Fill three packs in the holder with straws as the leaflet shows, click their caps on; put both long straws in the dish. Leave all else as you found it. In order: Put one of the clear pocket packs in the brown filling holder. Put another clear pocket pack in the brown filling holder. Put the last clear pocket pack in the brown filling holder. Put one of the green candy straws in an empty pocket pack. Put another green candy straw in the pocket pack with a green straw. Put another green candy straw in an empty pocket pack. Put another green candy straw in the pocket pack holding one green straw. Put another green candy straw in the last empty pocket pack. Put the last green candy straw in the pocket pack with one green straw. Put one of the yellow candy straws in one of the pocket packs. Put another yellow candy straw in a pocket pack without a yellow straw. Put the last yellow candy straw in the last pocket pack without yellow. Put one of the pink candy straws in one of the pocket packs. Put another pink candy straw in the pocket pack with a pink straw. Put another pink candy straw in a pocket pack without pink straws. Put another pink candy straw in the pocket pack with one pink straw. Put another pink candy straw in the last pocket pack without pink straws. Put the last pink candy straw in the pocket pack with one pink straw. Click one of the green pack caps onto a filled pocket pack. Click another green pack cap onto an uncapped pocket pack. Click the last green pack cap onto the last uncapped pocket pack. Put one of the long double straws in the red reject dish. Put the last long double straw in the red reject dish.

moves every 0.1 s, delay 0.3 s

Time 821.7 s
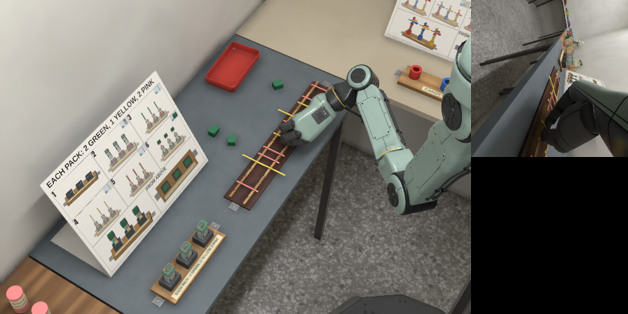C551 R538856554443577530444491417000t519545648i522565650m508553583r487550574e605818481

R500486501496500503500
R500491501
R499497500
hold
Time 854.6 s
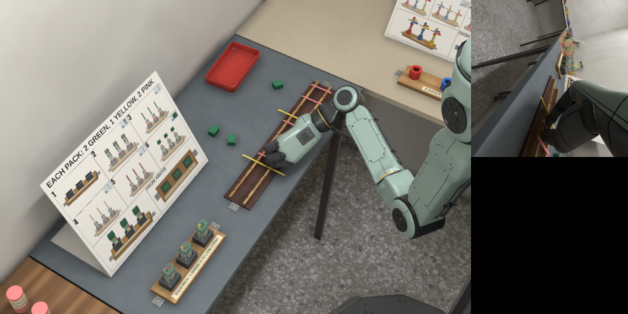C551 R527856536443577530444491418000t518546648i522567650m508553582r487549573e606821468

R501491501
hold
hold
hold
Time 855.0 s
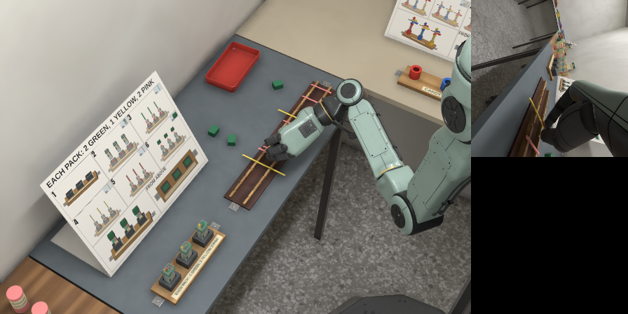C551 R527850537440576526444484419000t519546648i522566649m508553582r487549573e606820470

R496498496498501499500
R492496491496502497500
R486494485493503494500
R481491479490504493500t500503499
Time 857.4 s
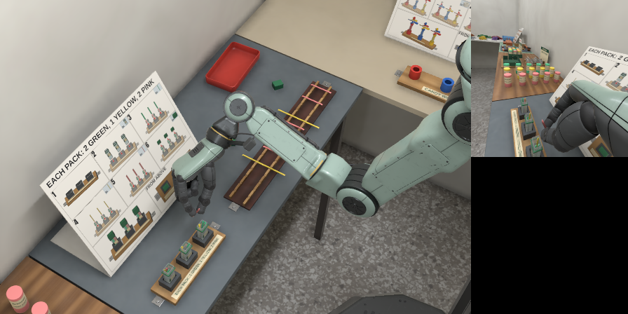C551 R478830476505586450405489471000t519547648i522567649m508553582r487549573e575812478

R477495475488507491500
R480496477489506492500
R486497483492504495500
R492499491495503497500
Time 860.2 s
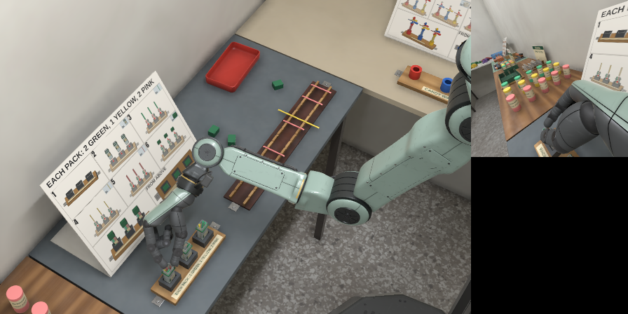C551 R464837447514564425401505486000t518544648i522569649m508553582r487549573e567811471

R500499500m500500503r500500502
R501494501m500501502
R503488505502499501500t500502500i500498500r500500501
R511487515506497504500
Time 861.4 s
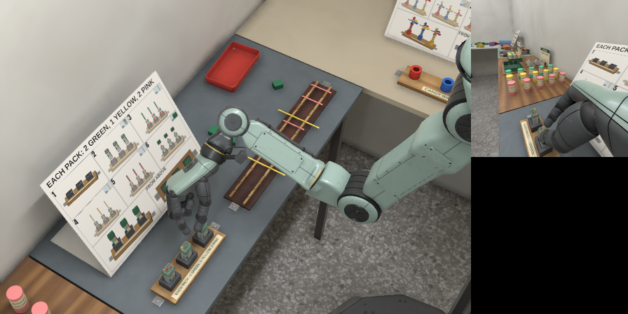C551 R478830467507584446404491473000t519543649i521570650m508552590r487548580e575813474

R527502536514492510500
R527505536514493509500
R527506535514493509500
R527506535514492509500
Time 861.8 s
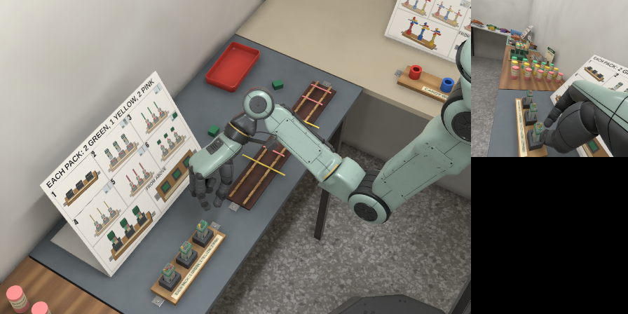C551 R490830483497594467410483461000t519543649i521570650m508552590r487548580e582815475

R527506535515493510500
R527508535515493510500
R527509534515493509500
R526511534514493509500
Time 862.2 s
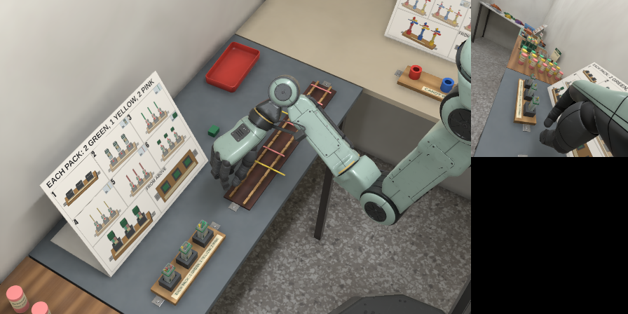C551 R501832500485598486417480447000t519543649i521570650m508552590r487548580e589817476

R526513534514493510500
R526516534515493510500
R526518533515493509500
R526519533515493509500
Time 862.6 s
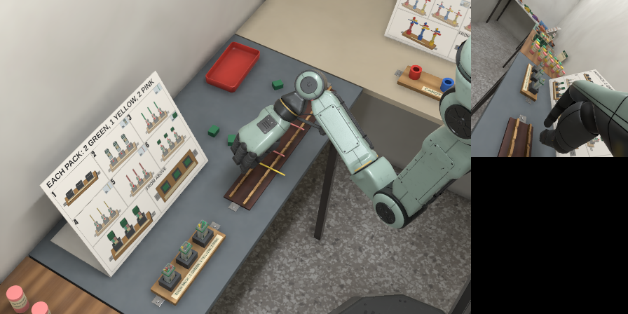C551 R512836516470595505427480435000t519543649i521570651m508552590r487548580e597819474

R525519533514494509500
R523518531513494509500
R521516527512495508500
R515514519509497505500
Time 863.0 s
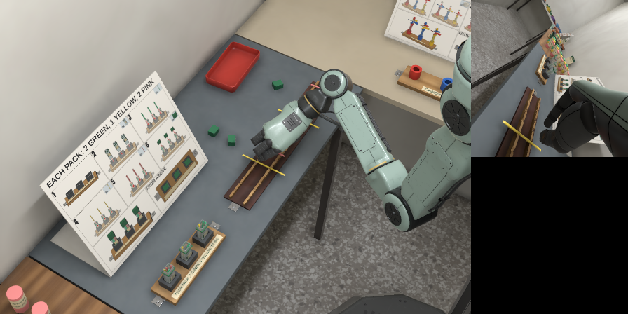C551 R523844531454586521437485424000t519543649i521570651m508552590r487548580e602820472

R508511510505498502500
R502506504
R500502501501500500500
hold
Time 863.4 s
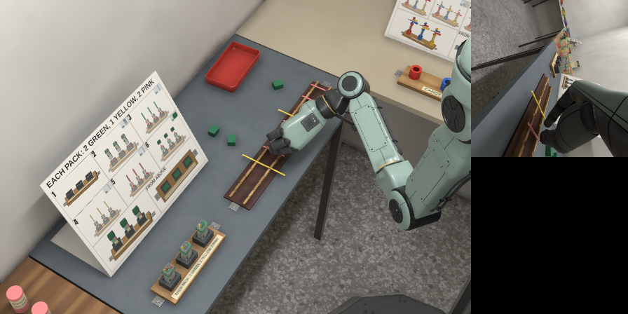C551 R530850542443577529444490418000t519543649i521570650m508552590r487548580e605820473

hold
R500505500
R500511500
R501512500
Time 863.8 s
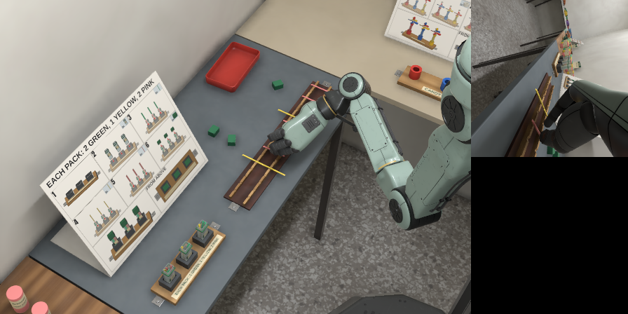C551 R531851542443576530444491417000t519543649i521570650m508552590r487548580e605820473

R501510500t500502500i500498500
R500506500t501505499i501495499m500500498r500500499
R500503499t500502500i500498500m500500499r500501500
Rm500500501r500500501
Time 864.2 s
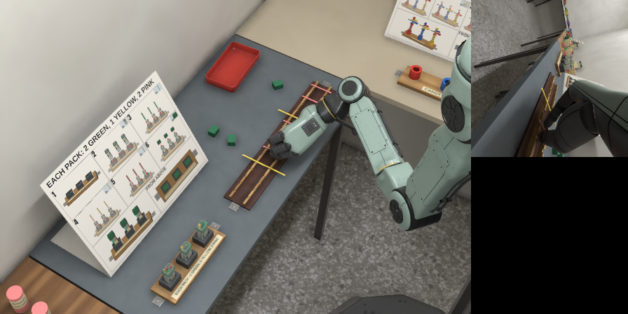C551 R531855542443576530444491417000t519543649i521570651m508552590r487548580e605820472

Rt501500500m500500501r500500501
Rt502500500
hold
Rt503500500
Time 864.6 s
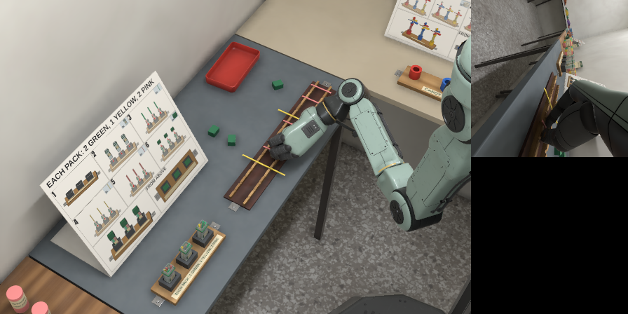C551 R531856542443576530444491417000t518545649i522568651m508552590r487548580e606820472

Rt502502500i500497500
Rt502505500i501494500
hold
Rt502503499r500500499
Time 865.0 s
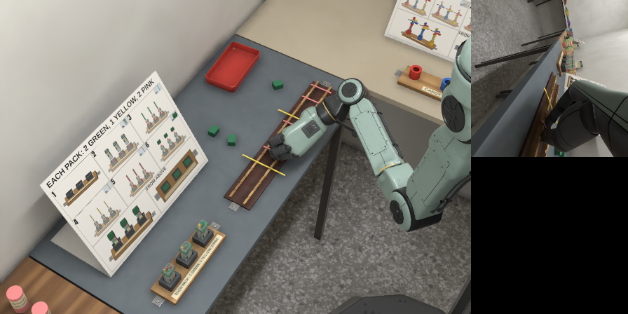C551 R531856542443576530444491417000t518545649i522567651m508552590r487548580e606820472

Rt502504498i501495498m500500497r500500497
Rm500499496r500500496
Rm500500496r500500496
Rm500500496
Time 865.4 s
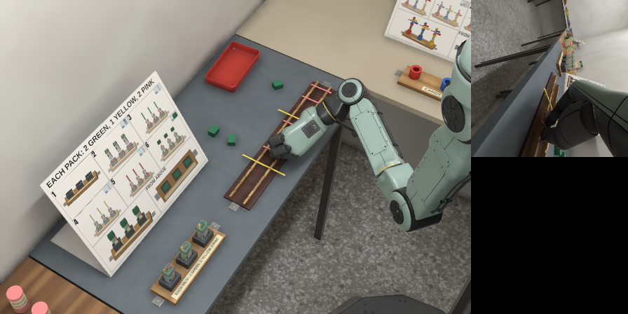C551 R531856542443576530444491417000t518546649i522566651m508552590r487548580e606820472

Rr500501498
R500500501
R500495501498500501500
R501488501496500502500
R501485501496500503500
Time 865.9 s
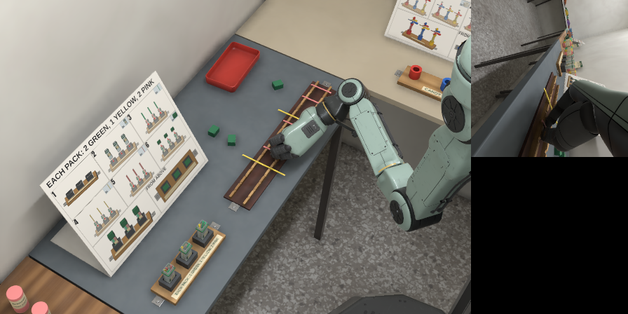C551 R531856542443576530444491417000t519546648i522566651m508552584r487549575e606820472

R500486501496500503500
R500491501
hold
hold
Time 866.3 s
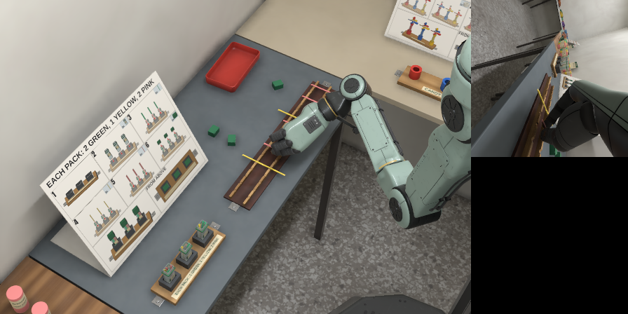C551 R531851542441576526445485418000t519546648i522565651m508552583r487549574e605820474

R499500499
hold
R496498496498501499500
R492496492496502497500
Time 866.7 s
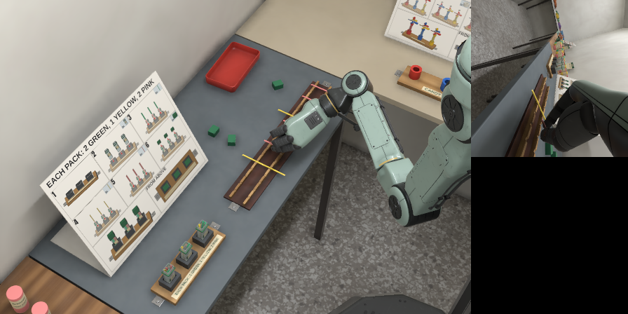C551 R531850543440576525445483418000t519546648i522565651m508552583r487549574e605820475

R486493485492503494500
R481490480489505491500
R478488476487506490500
R476487474486506489500
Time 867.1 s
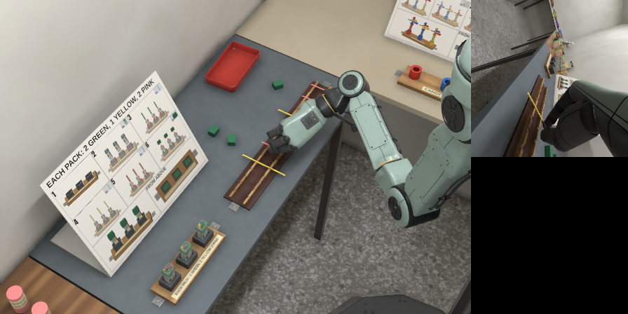C551 R527848539445580522441481421000t519546648i522565651m508552583r487549574e604820474

R475487474486506489500
R474488474485506490500
R475489474485507490500
R475489474486507490500
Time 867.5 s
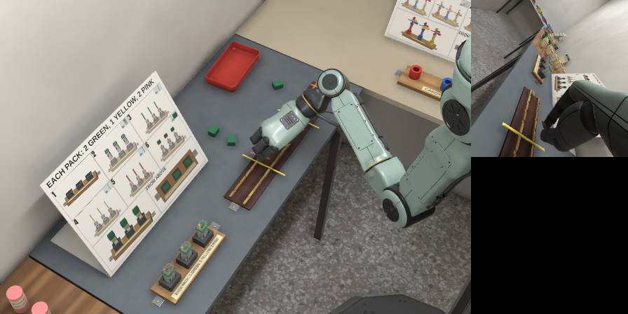C551 R519844528459591510432477430000t519546648i522565651m508552583r487549574e601819475

R474489473486506490500
R474489473485506490500
R475490474485506489500
R475491474485506489500
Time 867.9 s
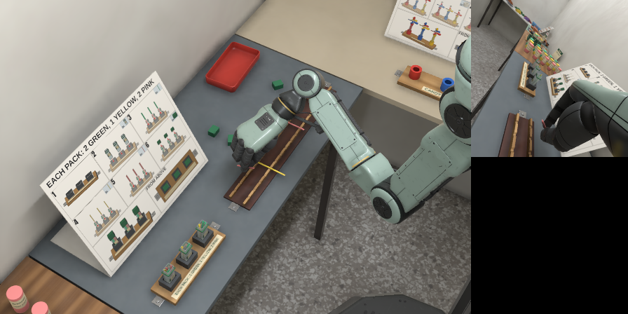C551 R508839516475597494421476443000t519546648i522565651m508552583r487549574e595818477

R475491474486507490500
R475491474486507490500
R475491474485506490500
R475491475485506490500t500504499m500500499r500500499
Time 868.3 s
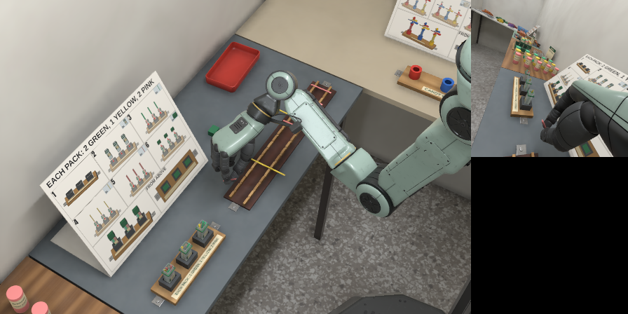C551 R498835503490596473413479456000t519546648i522565651m508552583r487549574e587816480

R475493474486507490500
R475493474486507490500
R476493474486507490500
R476494474486507489500
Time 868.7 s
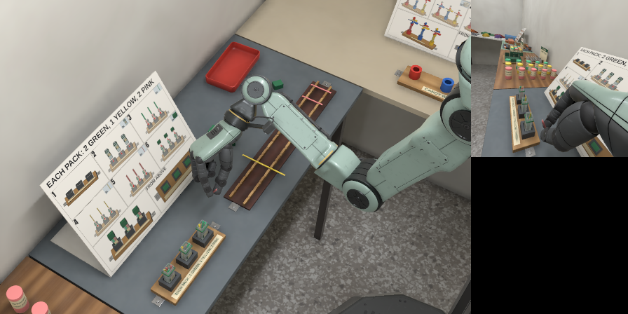C551 R487831491502588453406486469000t519546648i522565651m508552583r487549574e579813482

R477495475486506490500
R479495477488506492500
R485496484492505494500
R491498490495503496500
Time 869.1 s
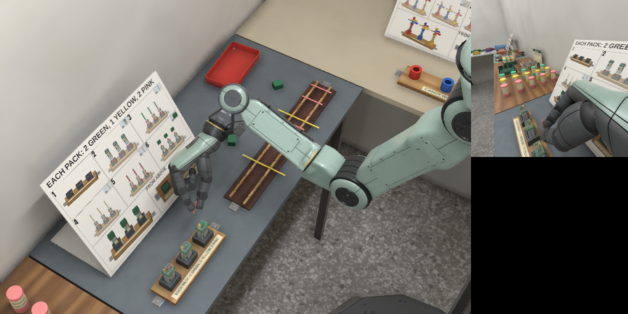C551 R477827478511575435402498480000t518546648i522565651m508552582r487549573e571810482

R496499495497501499500
hold
hold
R501501494500501500500
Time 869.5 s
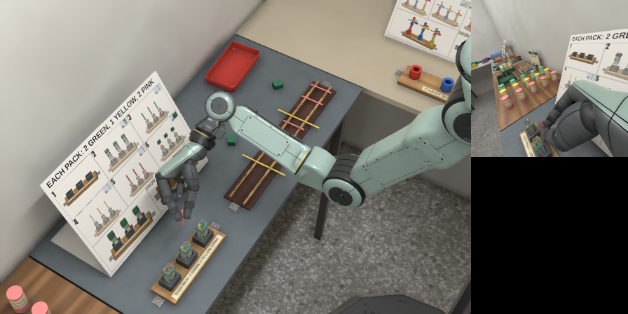C551 R471826471514566426401504485000t518546648i522565651m508552582r487549573e567808481

R503502486
R504503479
R504505475500500499500
R503509481
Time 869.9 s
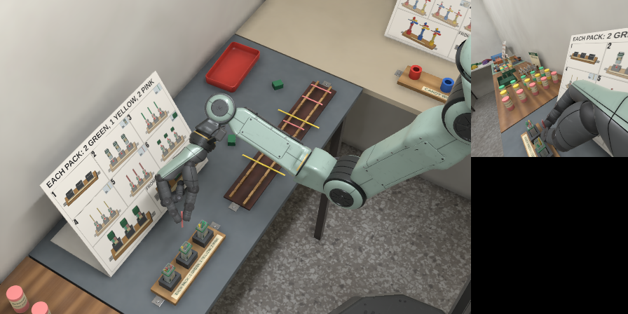C551 R471826469513565425401504486000t518546648i522565651m508552582r487549573e567808480

R502514491499500500500
R500516498
R500517500
R500514500
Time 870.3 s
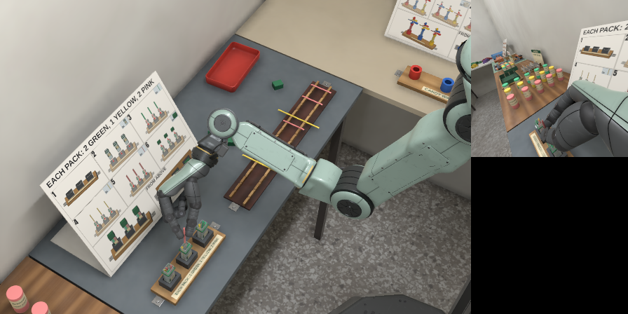C551 R472829460514565426401505486000t518546648i522565651m508552582r487549573e570811476

R501511500t501503499i500497499
R500507500t500501500i500499500
R500503500t500499500i500501500
hold
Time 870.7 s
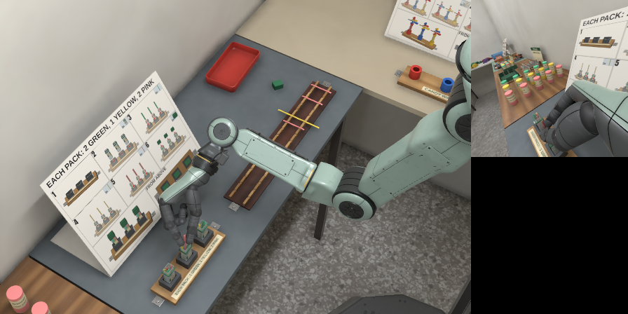C551 R472836460514565425401504486000t518546648i522565651m508552582r487549573e572812475

R500500500t500499500i500501500
Rt500499500i500501500
Rt500497500i500503500
Rt500495500i499505500m500500502r500500502
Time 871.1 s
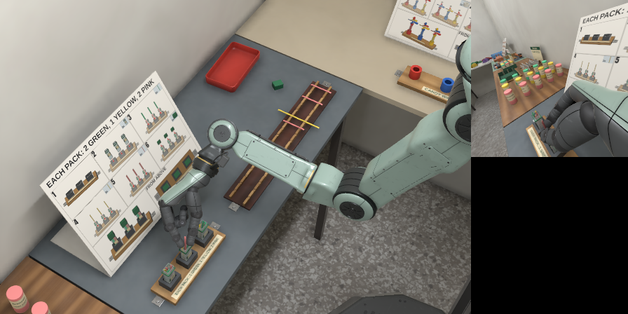C551 R472837460513565425401504486000t518545649i522567651m508552582r487549573e572812475

Rt501497500m500500505r500499504
Rm500500505r500499505
R500499501
R501494502501500500500i500500499m500500502r500500502
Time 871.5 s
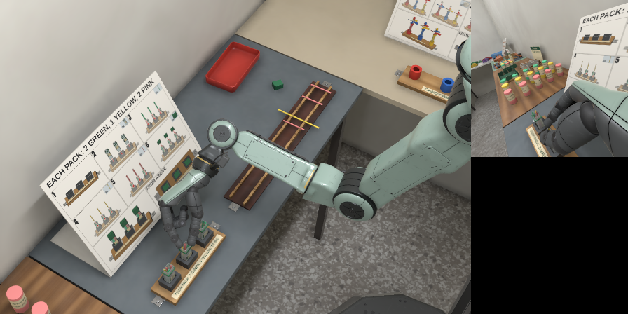C551 R472837460513565425401504486001t518541649i522570651m508552584r487549574e572812475

R504488505502499501500t500502500i500498499m500500502r500500502
R512490516506497504500i500498500r500500501
R520494527510495507500
R525496534512494509500
